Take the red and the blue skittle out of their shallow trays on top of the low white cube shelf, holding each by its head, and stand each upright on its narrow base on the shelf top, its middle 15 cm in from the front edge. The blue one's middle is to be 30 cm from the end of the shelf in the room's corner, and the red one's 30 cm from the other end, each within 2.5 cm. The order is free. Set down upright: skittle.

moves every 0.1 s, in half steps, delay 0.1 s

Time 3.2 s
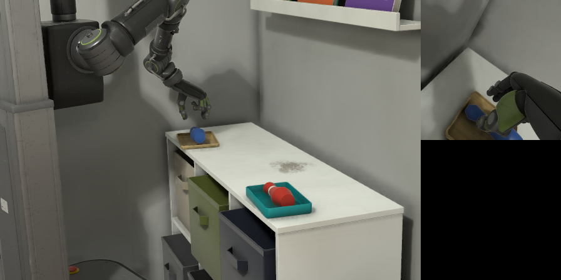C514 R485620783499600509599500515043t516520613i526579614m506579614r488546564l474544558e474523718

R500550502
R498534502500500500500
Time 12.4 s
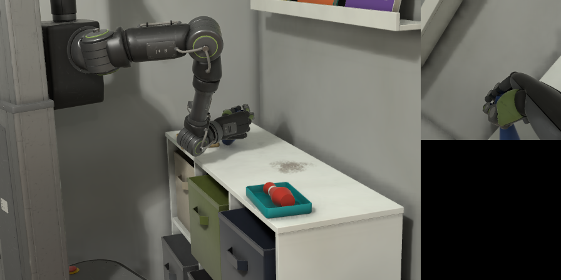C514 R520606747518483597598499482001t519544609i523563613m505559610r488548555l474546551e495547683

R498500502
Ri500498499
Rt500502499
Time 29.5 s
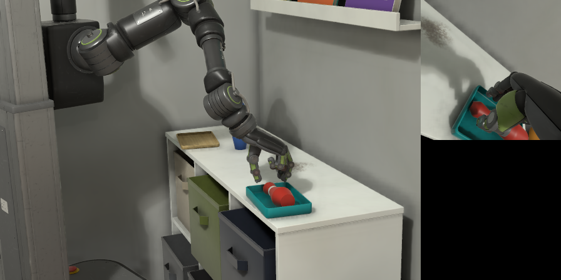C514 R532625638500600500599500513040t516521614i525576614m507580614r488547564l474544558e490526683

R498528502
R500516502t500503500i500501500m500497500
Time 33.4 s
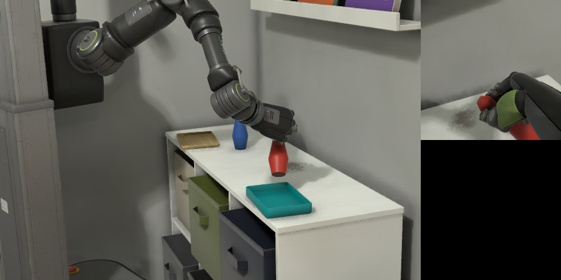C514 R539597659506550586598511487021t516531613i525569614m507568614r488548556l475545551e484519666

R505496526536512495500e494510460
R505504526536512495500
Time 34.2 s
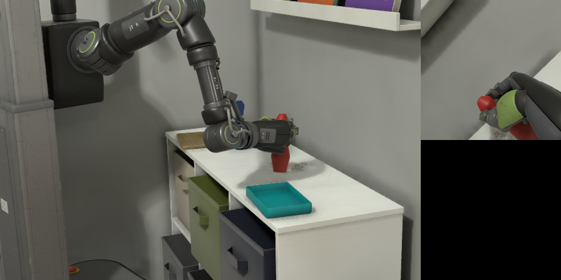C514 R542599669524503597596513476021t516531613i525569614m507568614r488548556l475545551e483528652

R502508519522510494500
R502502511513504496500
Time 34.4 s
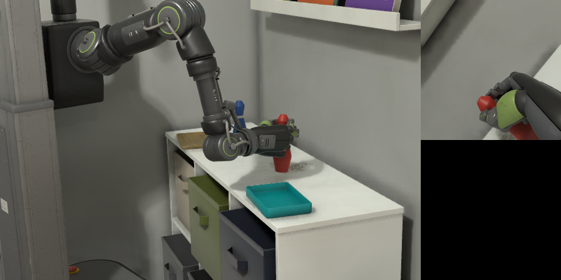C514 R542600672528492596595513473021t516531613i525569614m507568614r488548556l475545551e483532648

hold
hold
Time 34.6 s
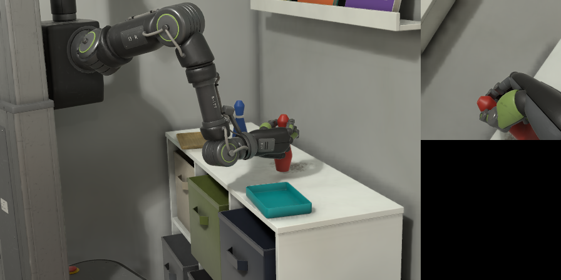C514 R543600673530486594595513472021t516531613i525569614m507568614r488548556l475545551e482535646

R498498502
hold
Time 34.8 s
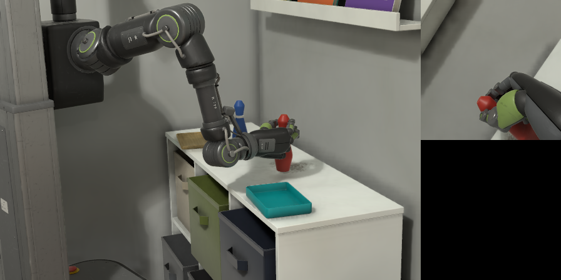C514 R543600673529486595595513472021t516531613i525569614m507568614r488548556l475545551e482534646

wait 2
R499498504
hold
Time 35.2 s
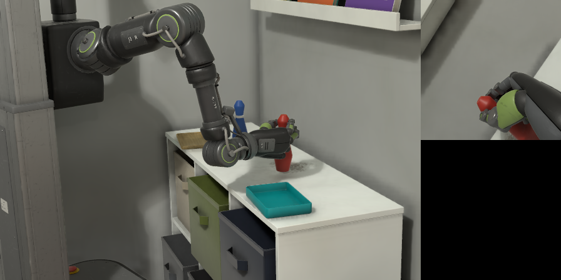C514 R543600673529486595595513472021t516531613i525569614m507568614r488548556l475545551e482534646

hold
R498498502
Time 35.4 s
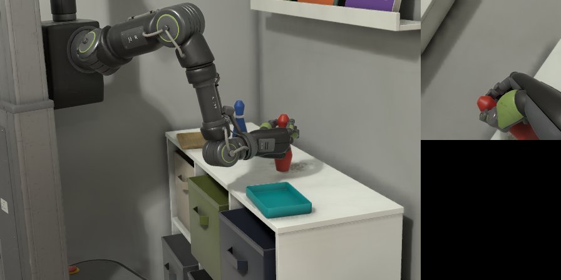C514 R543600673529486595595513472021t516531613i525569614m507568614r488548556l475545551e482534646

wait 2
R502510502495500497500
R502520502491500496500
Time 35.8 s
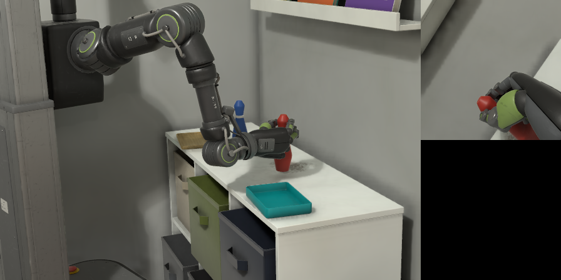C514 R543601673529487595595512472021t516531613i525569614m507568614r488548556l475545551e482535646

R502522502
R500516500
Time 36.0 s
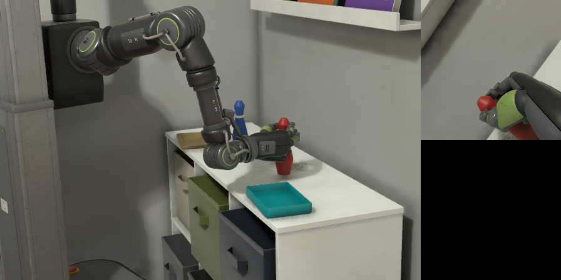C514 R543604673529489595595510472021t516531613i525569614m507568614r488548556l475545551e482537645

R498512500
R498510502
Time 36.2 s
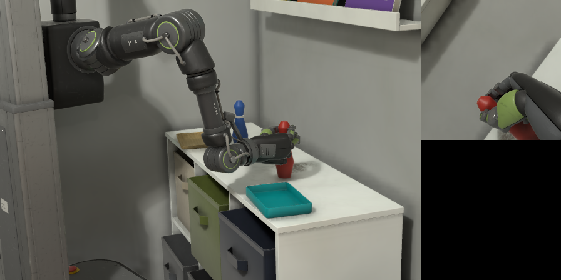C514 R543605673529489595595511472021t516531613i525569614m507568614r488548556l475545551e482538644

hold
Rt507534483i499480495m498484494
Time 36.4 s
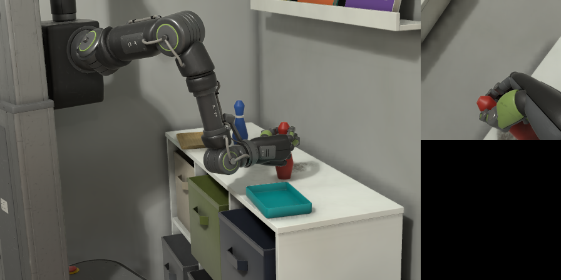C514 R543606673529489595595510472021t517531613i525569614m507568614r488548556l475545551e482539644

Rt507533484i499481495m498485494
Rt505525490i499486497m499489496
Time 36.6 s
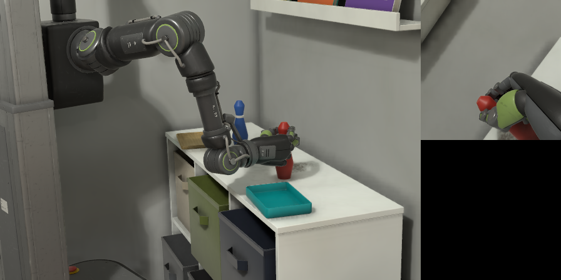C514 R543606673529489595595510472021t517531613i526569614m506568614r488548556l475545551e482539644

Rt501509498i499495500m501496499
R498502500500500500500t499499500i499501500m501501500
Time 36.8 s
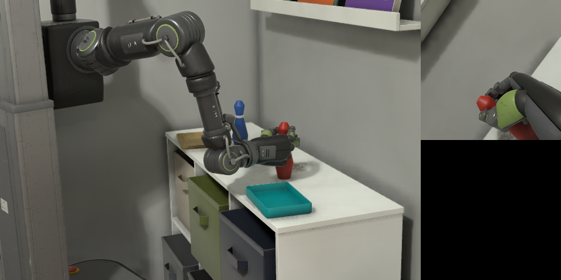C514 R543606673529489595595510472022t517531613i526570614m506568614r488548556l475545551e482539644

Rt499499500i499501500m501502500
Rt500499499i499502500
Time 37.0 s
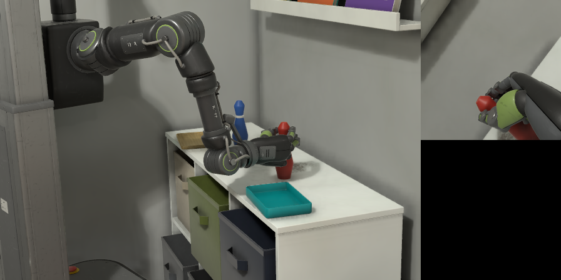C514 R543606673529489595595510472025t517529614i525571614m507570614r488548556l475545551e482540644

Rm500501500
Rt500497500i500504500m500503500
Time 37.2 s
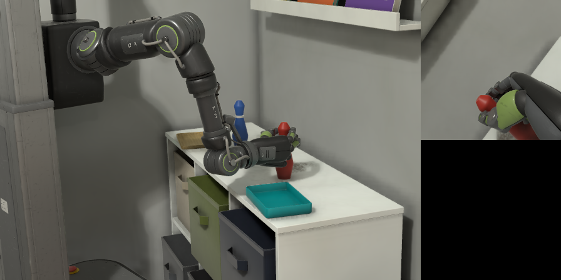C514 R543606673529489595595510472027t517528613i525572614m507570614r488548556l475545551e482540644

Rt500491500i500509500m500509500r500500501l500500502
Rt500487500i501513499m500514500r500499506
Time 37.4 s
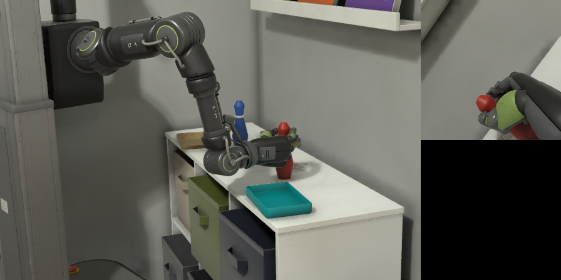C514 R543606673529489595595510472033t517525613i525576614m507574614r488548556l475545552e482539644

Rr500499505l500499505
Ri501505500r500500502
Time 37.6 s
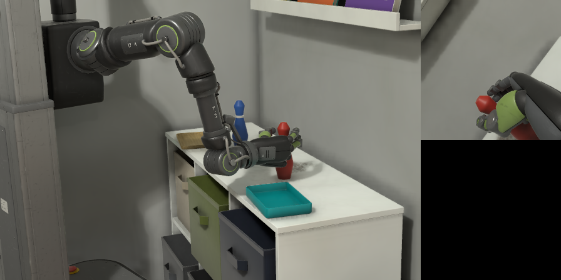C514 R543606673529489595595510472050t517517613i525583613m507583614r488547560l475544554e482539644

Rt499498500r500500503l500500504
hold
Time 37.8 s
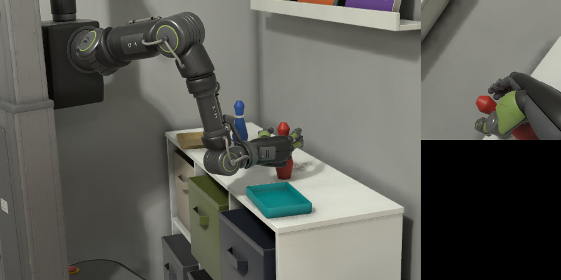C514 R543606673529489595595510472054t517515613i526586613m507585614r488547561l475544557e482539644

hold
R492482488t500495500i500504499m500505500r500500501
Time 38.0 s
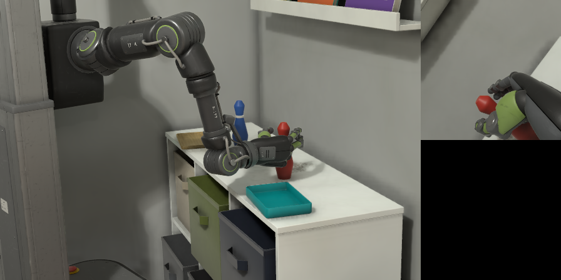C514 R543606673529489595595510472054t516515613i526585613m507585614r488546563l474544558e482539644

R487464475r500500501
R479448461m500504500
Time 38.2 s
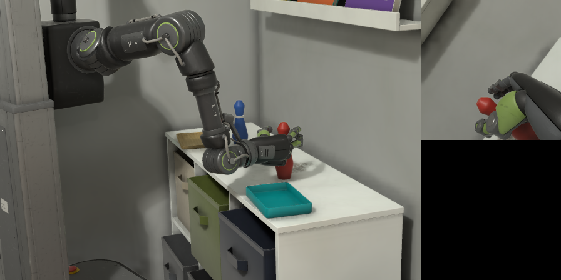C514 R542603671529489595595510472059t516512613i526586613m507588614r488546563l475544558e482536646

R474440456
R468434457
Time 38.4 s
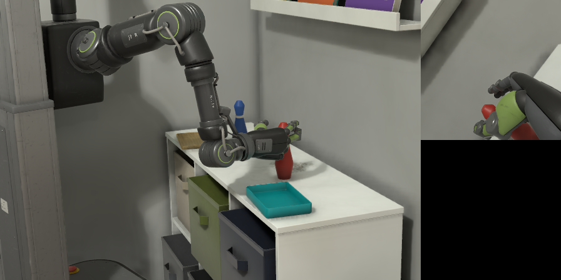C514 R539597666529490595595510472061t516511613i526586613m507590614r488546564l475544558e482531648

R464434464
R465442472
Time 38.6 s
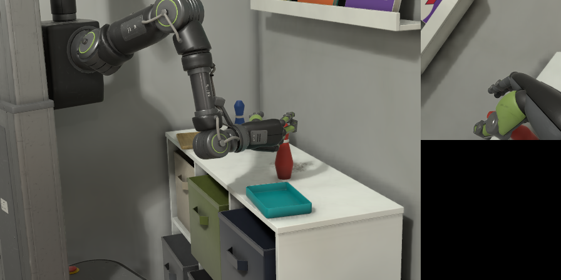C514 R537592663529490595595510472061t516510613i526586613m507590614r488546564l475544558e482528650

R469454481e487468512
R481474492
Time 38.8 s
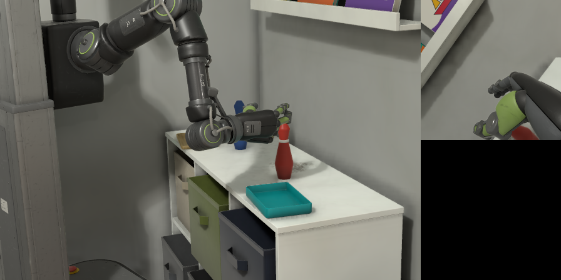C514 R533585660529490595595510472061t516510613i526586613m507590614r488546564l475544558e481522653

hold
hold
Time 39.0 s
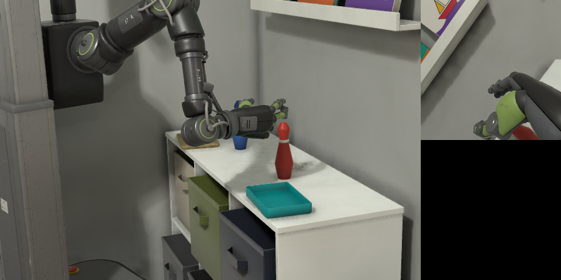C514 R532584659529489595595510472061t516510613i526586613m507590614r488546564l475544558e480521653

hold
hold
